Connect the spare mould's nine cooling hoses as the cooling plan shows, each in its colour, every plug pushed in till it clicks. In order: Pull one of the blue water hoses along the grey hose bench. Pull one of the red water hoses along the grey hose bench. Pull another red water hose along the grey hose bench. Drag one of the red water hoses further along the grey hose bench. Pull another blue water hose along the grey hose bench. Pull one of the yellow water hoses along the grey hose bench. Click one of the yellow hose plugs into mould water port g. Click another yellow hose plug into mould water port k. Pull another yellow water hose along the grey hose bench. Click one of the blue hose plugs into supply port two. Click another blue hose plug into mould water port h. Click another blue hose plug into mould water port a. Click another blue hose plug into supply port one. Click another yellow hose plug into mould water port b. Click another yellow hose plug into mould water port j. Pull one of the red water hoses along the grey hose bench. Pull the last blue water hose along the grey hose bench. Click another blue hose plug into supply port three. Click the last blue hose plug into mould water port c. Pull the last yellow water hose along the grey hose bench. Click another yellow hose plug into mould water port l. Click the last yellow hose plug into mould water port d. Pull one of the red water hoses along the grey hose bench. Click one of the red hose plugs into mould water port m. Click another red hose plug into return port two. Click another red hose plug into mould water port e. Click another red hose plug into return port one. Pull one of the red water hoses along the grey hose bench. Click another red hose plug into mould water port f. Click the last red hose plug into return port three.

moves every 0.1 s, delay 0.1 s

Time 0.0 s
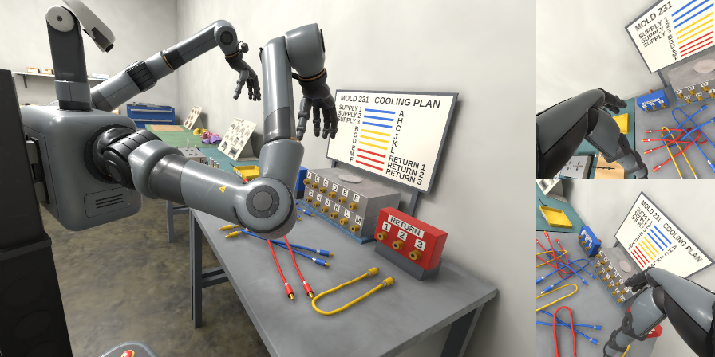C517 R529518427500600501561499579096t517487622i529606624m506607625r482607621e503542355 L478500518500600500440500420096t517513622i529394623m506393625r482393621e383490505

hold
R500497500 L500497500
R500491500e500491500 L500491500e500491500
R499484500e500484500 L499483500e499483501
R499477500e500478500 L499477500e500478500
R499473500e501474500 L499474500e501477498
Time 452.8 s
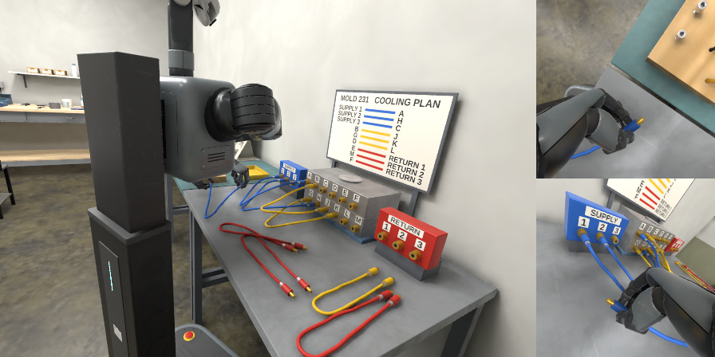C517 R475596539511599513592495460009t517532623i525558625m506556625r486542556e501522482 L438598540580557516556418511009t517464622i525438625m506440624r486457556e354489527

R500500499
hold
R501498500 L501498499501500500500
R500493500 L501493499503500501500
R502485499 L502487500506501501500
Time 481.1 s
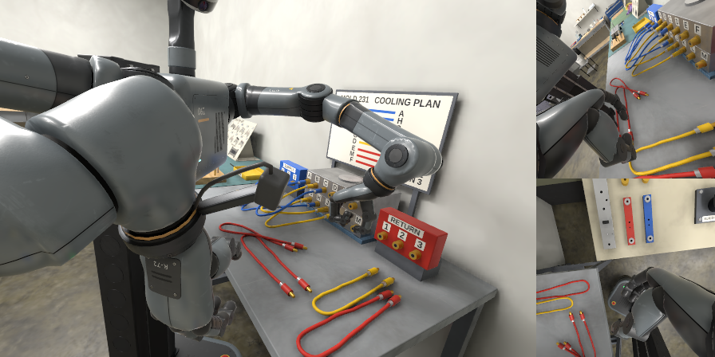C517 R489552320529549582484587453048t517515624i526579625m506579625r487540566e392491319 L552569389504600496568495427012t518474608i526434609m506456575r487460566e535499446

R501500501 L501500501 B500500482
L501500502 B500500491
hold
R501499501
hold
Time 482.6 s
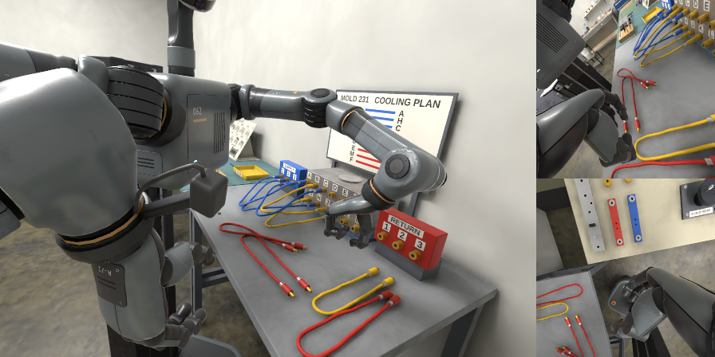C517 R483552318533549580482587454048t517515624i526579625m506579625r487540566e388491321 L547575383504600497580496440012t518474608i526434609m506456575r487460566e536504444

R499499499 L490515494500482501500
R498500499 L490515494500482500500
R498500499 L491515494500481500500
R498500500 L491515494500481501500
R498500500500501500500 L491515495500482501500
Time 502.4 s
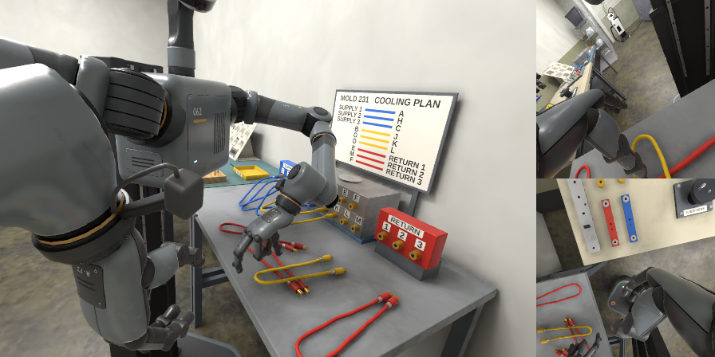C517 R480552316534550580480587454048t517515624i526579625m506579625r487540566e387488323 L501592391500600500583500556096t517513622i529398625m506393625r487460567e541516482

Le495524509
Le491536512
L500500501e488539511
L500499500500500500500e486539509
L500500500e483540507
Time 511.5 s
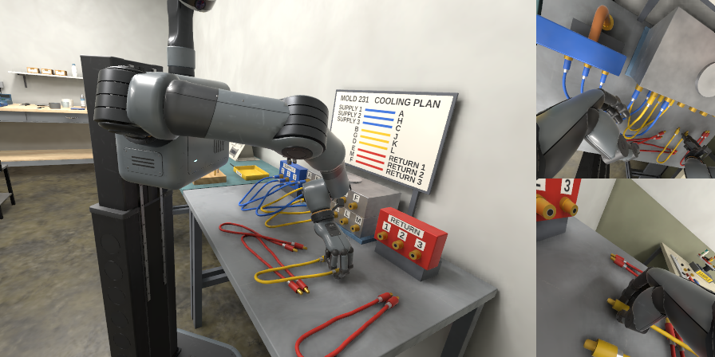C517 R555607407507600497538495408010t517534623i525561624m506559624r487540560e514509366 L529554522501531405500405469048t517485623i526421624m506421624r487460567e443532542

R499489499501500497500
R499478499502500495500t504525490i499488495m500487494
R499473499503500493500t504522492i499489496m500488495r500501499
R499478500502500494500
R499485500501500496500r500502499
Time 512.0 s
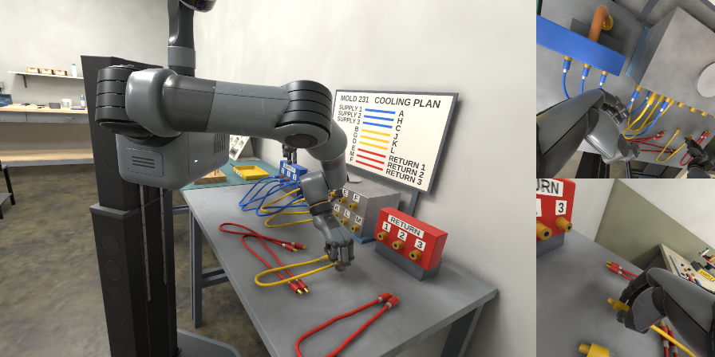C517 R555598407515599501538495408010t517534623i525561624m506560624r487542557e514501362 L529554522501531405500405469048t517485623i526421624m506421624r487460567e443532542

R500493500
hold
R500500500
hold
L500500498
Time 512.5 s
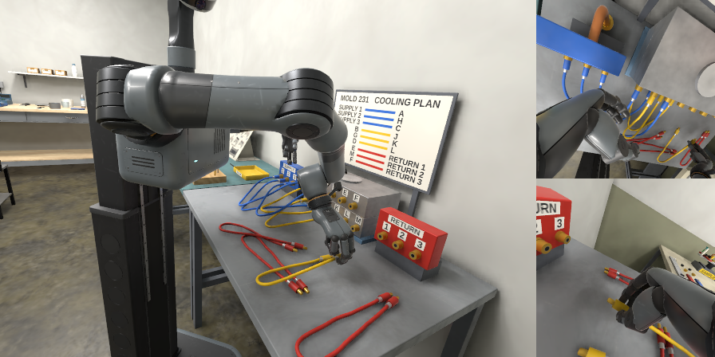C517 R555595407518598502538495408010t517533623i525561624m506559625r486543556e514500362 L530554522501531405500405469048t517485623i526421624m506421624r487460567e443532542

R500498499 L500503493502499500500
R500496497501500499500 L502506484506498500500
R500492495502500498500 L504509471510497501500
R500490493503501497500 L506512460514495501500
R500490491505502497500 L507513453515494500500
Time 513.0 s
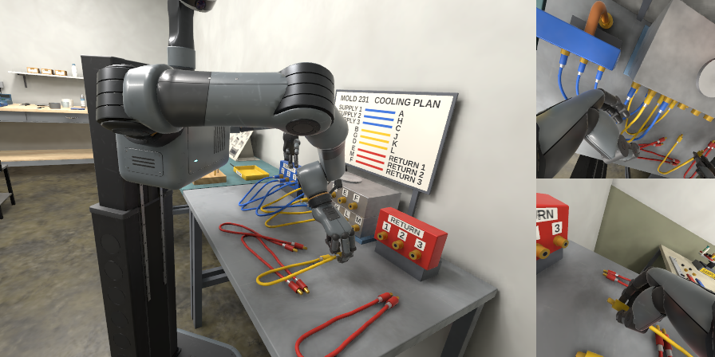C517 R555592405520598505537497407010t517533623i525561624m506559625r486543556e513497358 L532558510505544410503410456048t517485623i526421624m506421624r487460567e443531543

R501490490508503498500 L508512451515495501500
R501491489510503500500 L510510450515495502500
R501493488511504501500 L511508449514495502500
R501495487513504502500 L511507449513495502500
R502496487513504502500 L510506452512496502500
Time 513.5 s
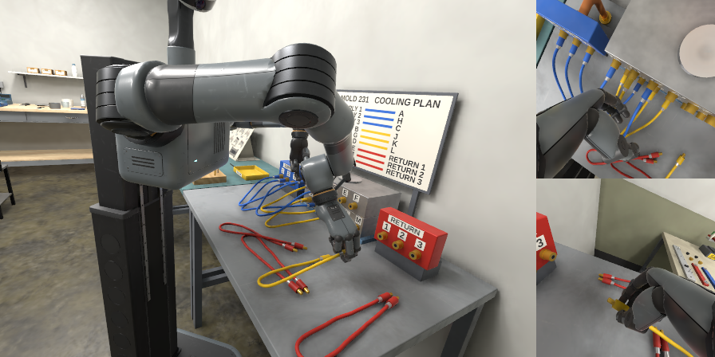C517 R556587400521595522531515406010t517533623i525561624m506559625r486543556e509494344 L539565483510567427512426434048t517485623i526421624m506421624r487460567e463522548

R501497489510504502500t503524490i499488495 L507504465509497501500
R500499493508502502500t503523491i499489496 L504503478506498501500
R500498495506502501500 L503502483504498501500
R500498496505502501500 L503501483503499501500
R501500495506501501500 L503502482503499501500e528470488
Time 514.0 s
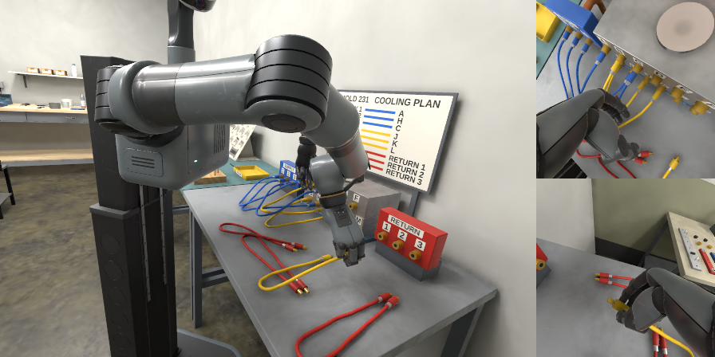C517 R557586396519592535525530408010t517534623i525561624m506559625r486543556e505494335 L542567469511576436517435426048t517485623i526421624m506421624r487460567e484505546

R501500494506501502500 L504502484504498501500e526479488
R500500494506502502500 L504501485504498500500e523500491
R500500495506502501500 L503501486504499500500e522522493
R500500496505502501500 L502502486504499501500e523534492
R500500496505502501500 L502503485504499501500
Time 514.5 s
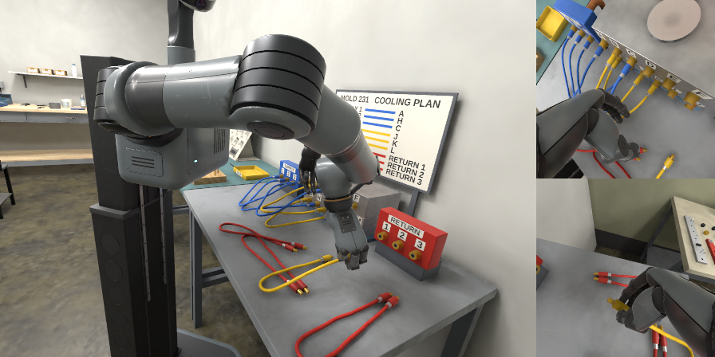C517 R557586394518588544521540411010t517534623i525561624m506560625r486543556e502496328 L545569461511581443520442421048t517485623i526421624m506421624r487460567e498508541

R501500495506501501500 L503502484503499501500
R500500494507501502500 L503502481504498501500
R500501490511503503500 L504505470508497501500
R501503487515505504500 L505508460511496502500e549526453
R502505484517505504500t503524491i499488496 L504511454513496503500e552508443
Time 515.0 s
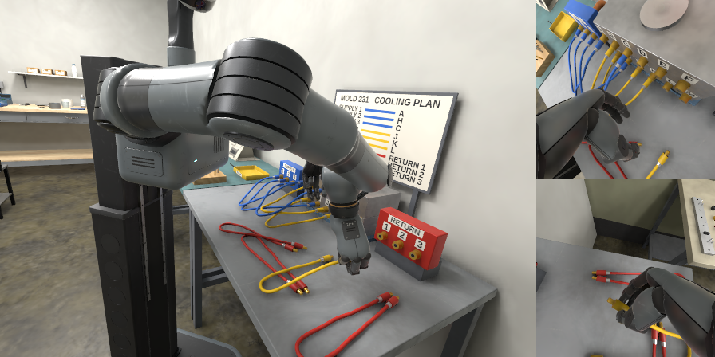C517 R558586390516580558514557419010t517534623i525561624m506560625r486543556e496499320 L547571448511588454526453416048t517485623i526421624m506421624r487460567e517523527

R502507483517505504500m500487494 L503513455514496503500e546497441
R501508484517505505500t504527489i499486495m500486493 L502516459515495503500e538494439
R500508487516505505500t504525490i499487495m500487493 L500520463516494504500e531492437
R500511488513504505500t504527489i499486495m500486493 L499524469516494504500e522494440
R501512489510503505500t505530487i499485494m500484492 L499528475515494504500e514497444
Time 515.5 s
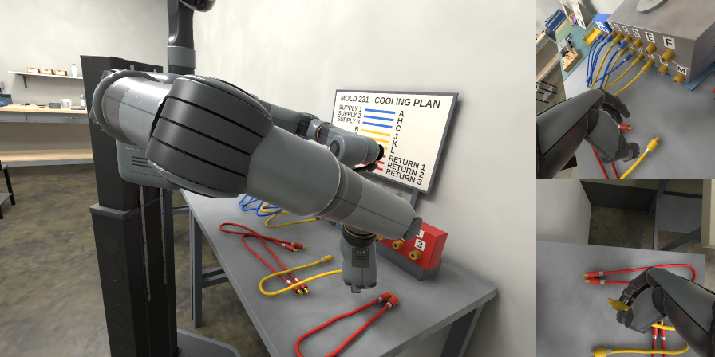C517 R559591383515561578500578438010t517534623i525561624m506559625r486543556e487509311 L549582427506598483537482409048t517485623i526421624m506421624r487460567e538521494

R501512491506502505500t505532486i499484494 L499531481514494505500e508498450
R501511493504501505500 L499529487513495505500e503501458
R501508496502501504500 L499522493509497503500e500503470
R500505499t505528488i499486495m500485493 L500514497505498502500e499502483
R499502500500500501500t504522492i499489496m500488494 L500506500502499501500e500500492
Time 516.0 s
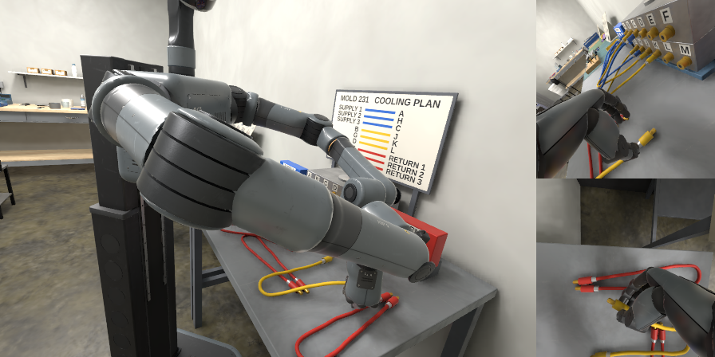C517 R560596379512557581492582443010t517534623i525561624m506560625r486543556e486514311 L549596421498600504545505411048t517485623i526421624m506421624r487460567e541521473

hold
hold
hold
hold
hold
L500504499500497500500t500498500i500502500m500502500
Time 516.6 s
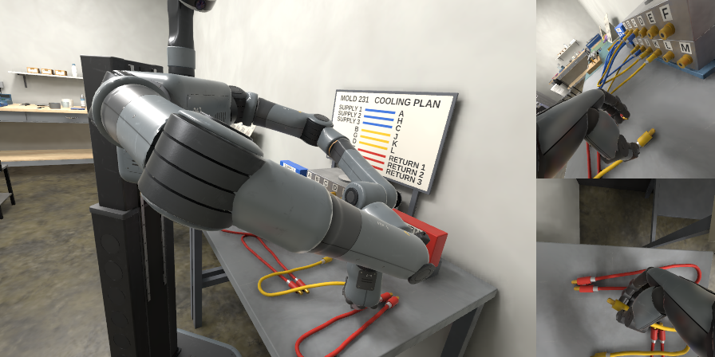C517 R560596379511557581492582443010t517533623i525561624m506559625r486543556e486514311 L549596421498600504545505411048t517485623i526421624m506421624r487460567e541521473

L501508498500494500500t500492500i499507500m500507500e500500494
L502513497500491500500t500496500i499505500m500505500e500500491
L502517496500489500500t500491499i500504500m500503499r500500498e499502491
L501519497500491500500t500500501m500501500r500500499e498505492
L501518498499495500500t500497500i500504500m500504500e498505493
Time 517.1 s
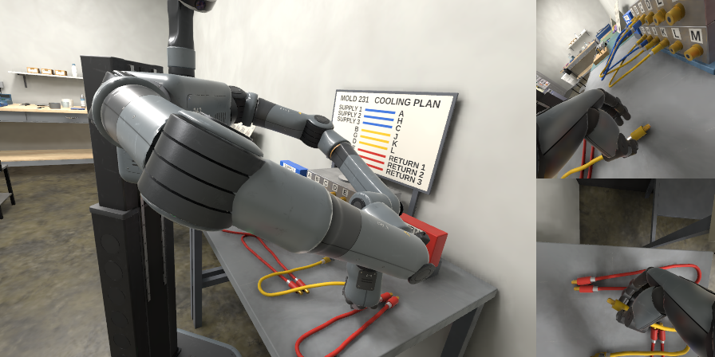C517 R560596379512557581492582443010t517533623i525561624m506559625r486543556e486514311 L550604419497600505559506419034t517478623i526427624m506427624r487460566e541522469

L500516499499498500500t500498501r500500501
L500513500t500496500i500504500m500504500
L500507501i500501500m500501500
Lt501485496i499507499m500507498r500500498
Lt502473492i499512497m500512496r500500497
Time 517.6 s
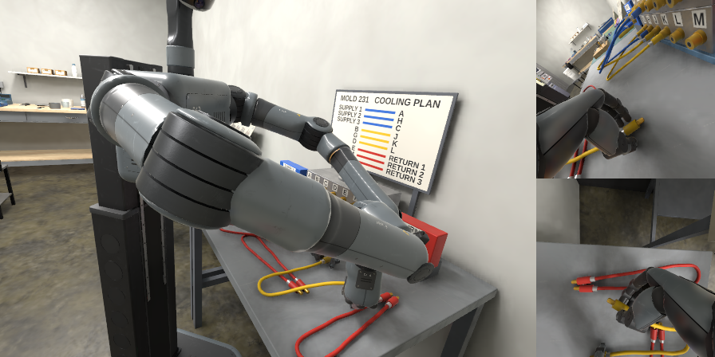C517 R559596379512557581492582443010t517533623i525561624m506559625r486543556e486514311 L550608419498600503560504420026t517475623i525432624m506432624r487460567e540524468

L500506502t502472491i499513497m500512496r500500497
Lt502485495i499508498r500500497
Lt503478491i499514496m500512496r500500497
Lr500500497
Lt503476490i499515495m500513495r500500497
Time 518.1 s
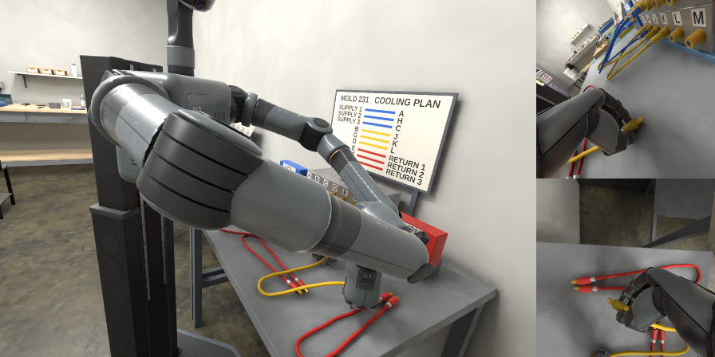C517 R560596379512557581492582443010t517533623i525561624m506559625r486543556e486514311 L550608419497600503560504420010t517464621i525437624m506438623r487460561e540524467

Lt503475489i499516495m500514494r500500497
hold
Lt504474488r500499498
L500501501501500499500
R501500500 L499495501502500497500
